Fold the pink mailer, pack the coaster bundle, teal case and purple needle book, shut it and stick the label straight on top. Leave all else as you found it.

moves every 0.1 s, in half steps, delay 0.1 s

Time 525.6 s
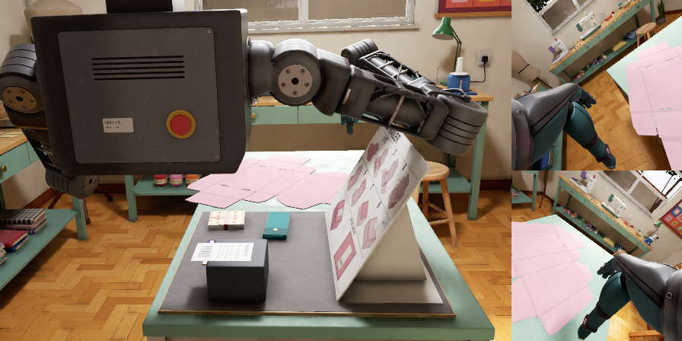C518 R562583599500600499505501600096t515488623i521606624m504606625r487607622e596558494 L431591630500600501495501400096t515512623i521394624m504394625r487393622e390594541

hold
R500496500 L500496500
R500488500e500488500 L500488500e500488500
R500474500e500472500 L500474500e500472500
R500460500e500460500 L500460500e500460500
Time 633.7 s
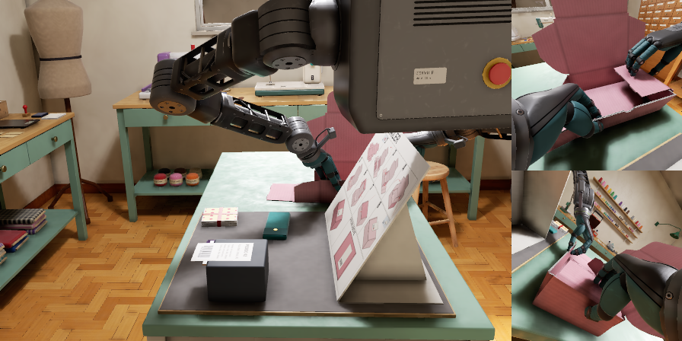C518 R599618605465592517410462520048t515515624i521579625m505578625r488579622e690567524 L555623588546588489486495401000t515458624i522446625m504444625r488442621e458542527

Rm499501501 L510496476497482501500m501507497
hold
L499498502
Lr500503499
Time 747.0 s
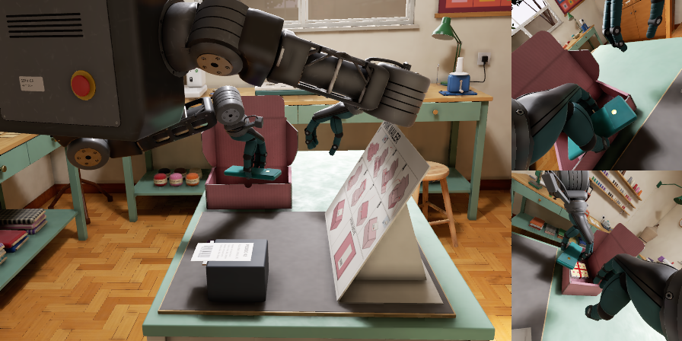C518 R543593584485598509416482552046t515517625i521578625m504577625r488578622e565542482 L497607582500600500463500407053t515487624i521419625m504419625r487419621e398578552

L489500529500462500500e518478520
L491500530500464500500e519474523
L495502542500470500500e515466533
L496508556502478501500e513460541
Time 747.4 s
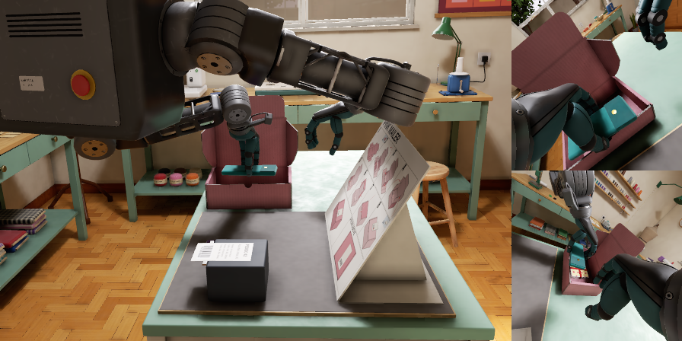C518 R543593584485598509416483552046t515517625i521578625m504577625r488578622e565541482 L495607589500600500488500401053t515487624i521419625m504419625r487419621e401574557

L498524564502486501500e506464536
L499542558e505480519
L502566534e502492508
L502578513e502496504
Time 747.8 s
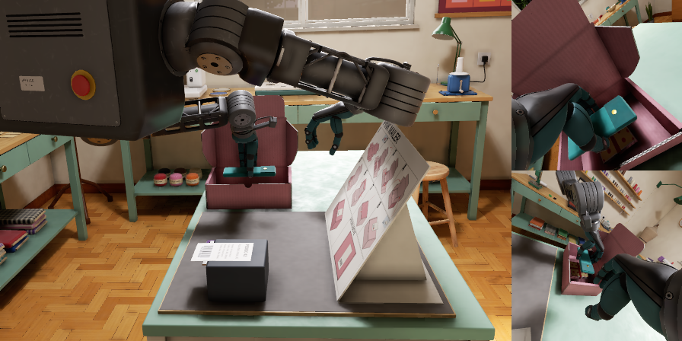C518 R543593584485598509416482552046t515517625i521578625m504577625r488578622e565541482 L495613601500600501497501400053t515487624i521419625m504419625r487419621e403567564

L500572500t498483498i499508500m501507499r501502500e503494502
L498554499e503494502
L500530500e502494504
hold
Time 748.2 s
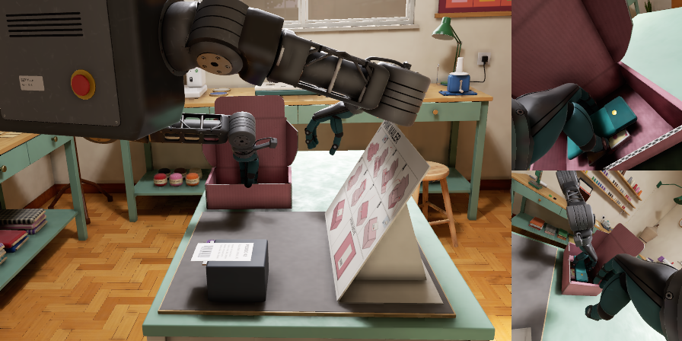C518 R543593584485598509416482552046t515517625i521578625m504577625r488578622e565541482 L495627601500600501497501400053t514488624i521419625m504419625r488419621e404566564

hold
Lt501483498r500502500
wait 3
L501502498
Lt502483498
hold
hold
Lt501491499i500504499m500504499r500501500
Lt499500500i500501500m500501500r500500501
Lt500502500i500498500m500498500r500498500
Lt500504500i500496500m500496500r500496500
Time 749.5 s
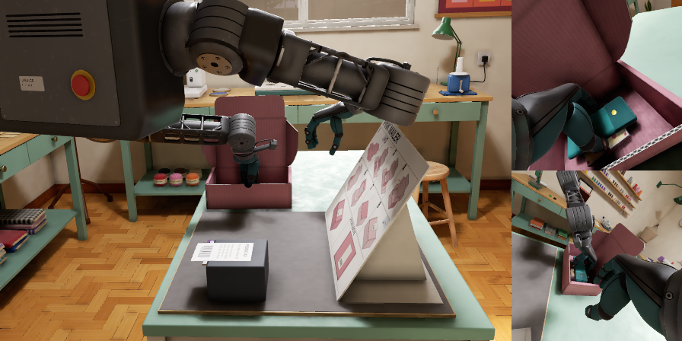C518 R543593584485598509416482552046t515517625i521578625m504577625r488578622e565541482 L495627601500600501497501400055t513489624i521419625m504419625r487418622e404565565

Lt501508500i500491500m500491500r500491499
Lm500491500r500493500
Lt501505500i500495500m500492500
Lt501501500m500495500r500499500
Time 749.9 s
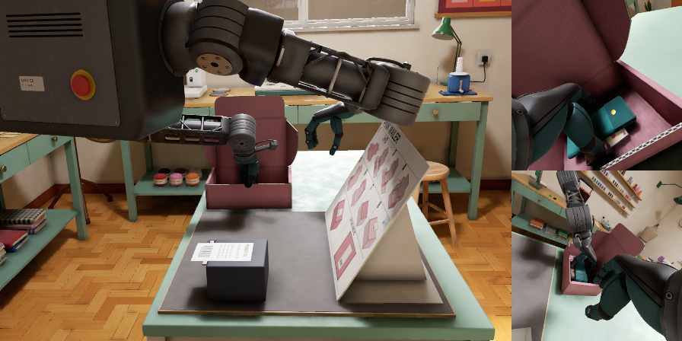C518 R543593584485598509416482552046t515517625i521578625m504577625r488578622e565541482 L495628601500600501497501400071t514496624i521410625m504410625r487410622e404565564

hold
L500498500498500499500
hold
Lm500502500
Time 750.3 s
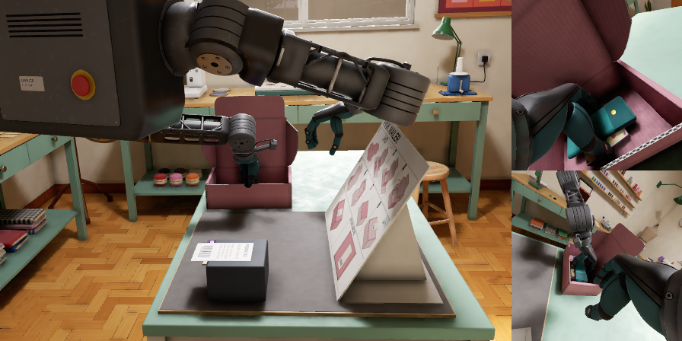C518 R543593584485598509416482552046t515517625i521578625m504577625r488578622e565541482 L495627601500600500497500400073t515496624i521410625m504407625r487410622e404565564

L500494500m500503500
L500484500
L500460500
L500430500
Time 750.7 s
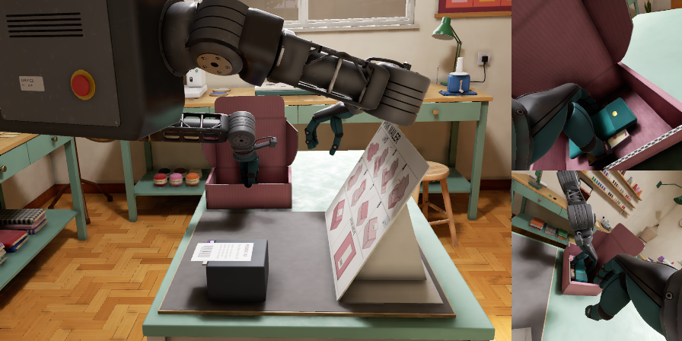C518 R543593584485598509416482552046t515517625i521578625m504577625r488578622e565541482 L495625601500600500497500400072t515496624i521410625m504409625r487410622e403565565

L499414490
L499418471
L497440444t500512500i500489500m500489500r500489500e498494508
L496466418499504502500t500520497i500480497m500480498r500480498e499504497
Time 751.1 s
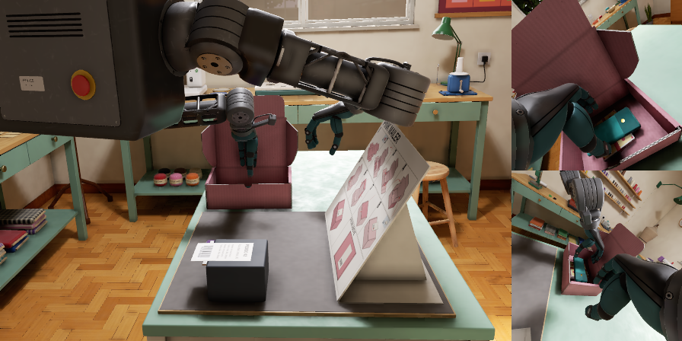C518 R543593584485598509416482552046t515517625i521578625m504577625r488578622e565541482 L495609597501600500497500400072t515496624i521410625m504409625r487409622e402563568

L492486413499512502500t500518496i500483496e493512493
L491496424500524500500
L489500442500532500500r500497499
L489502449500536500500
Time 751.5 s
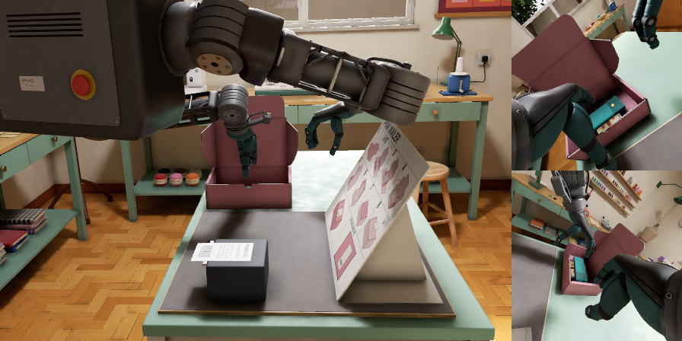C518 R543593584485598509416482552046t515517625i521578625m504577625r488578622e565541482 L494606581500600500485500401096t515516621i521391622m504390623r487390620e399565567

L488502450499538502500
L489502449499540502500
L490502452500538500500e470496514
L488504450500538500500
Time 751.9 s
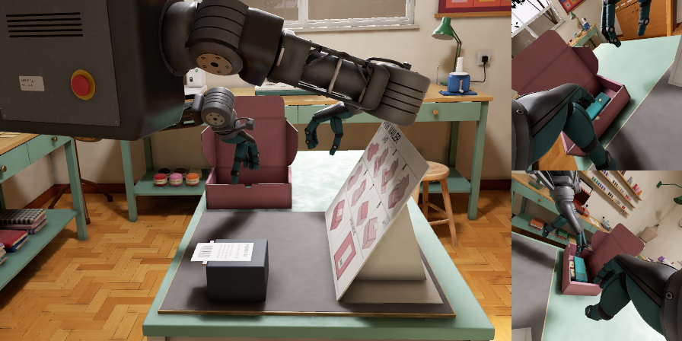C518 R543593584485598509416482552046t515517625i521578625m504577625r488578622e565541482 L491606570500600500458500409096t515516621i521391622m504390623r487389620e393566569

L487502452498538499500
L487502452497538501500
L490502452499538502500
L490502452500540500500
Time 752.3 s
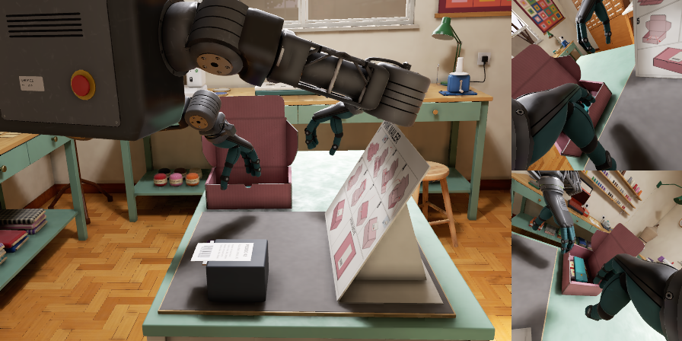C518 R543593584485598509416482552046t515517625i521578625m504577625r488578622e565541482 L489606560500600500435500424096t515516621i521390622m504390623r487389620e387565571

L489504449500540500500
L486506447500538500500e482492510
L488508443498538499500e485492509
L487514441498538499500
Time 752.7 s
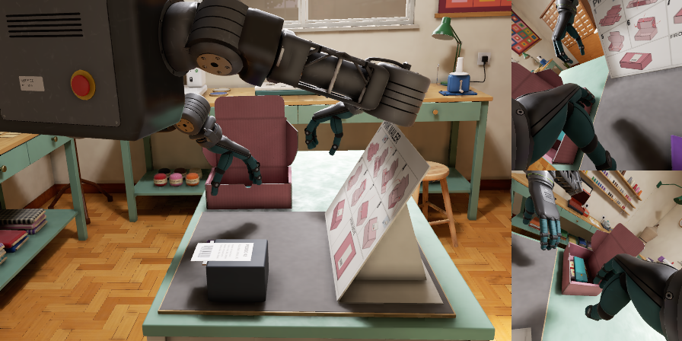C518 R543594584485598509416482552046t515517625i521578625m504577625r488578622e565541482 L487607549500600501417500445096t515516621i521390622m504390623r487389620e383564573

L485518437499538502500
L484518434500538500500
L485518432500538500500
L485518432500538500500e501496503
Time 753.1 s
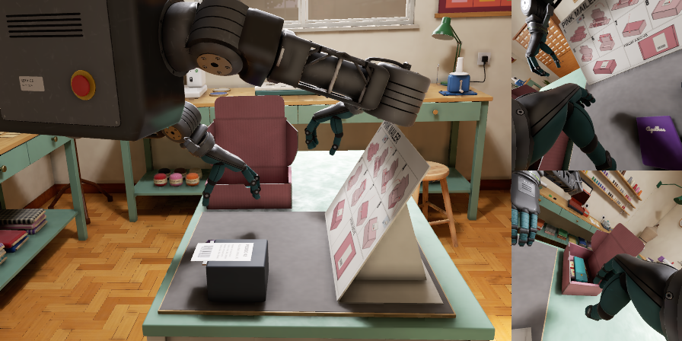C518 R543593584485598509416482552046t515517625i521578625m504577625r488578622e565541482 L484611536500600501405501470096t515516621i521390622m504390623r487389620e380564573

L485518432497538501500
L484518434497540501500
L484518434500540500500
L484518434500538500500
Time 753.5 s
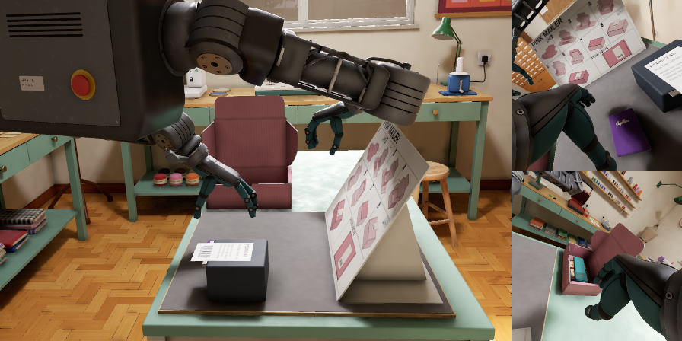C518 R543593584485598509416482552046t515517625i521578625m504577625r488578622e565541482 L481615522500600500400500498096t515516621i521390622m504390623r487389620e381564573

L488514448500530500500
L495506474
L499502494
hold
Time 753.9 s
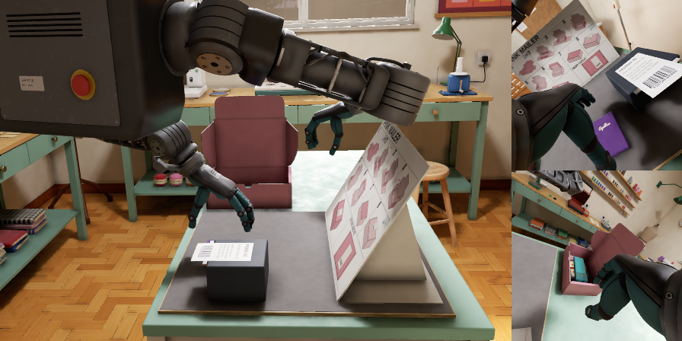C518 R543593584485598509416482552046t515517625i521578625m504577625r488578622e565541482 L479617513500600501401500515096t515516621i521390622m504390623r487389620e383564573

hold
hold
L503522502500498500500e502504497
L505544503500496500500e499512490
L504552500e497518486
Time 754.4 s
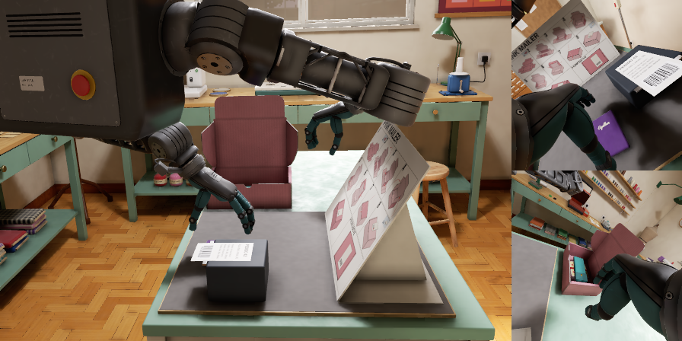C518 R543593584485598509416482552046t515517625i521578625m504577625r488578622e565541482 L480620513500600500401500514096t515516621i521390622m504390623r487389620e383564573

L503544499500498500500e496516488
L500538500
L499534502
L500522500
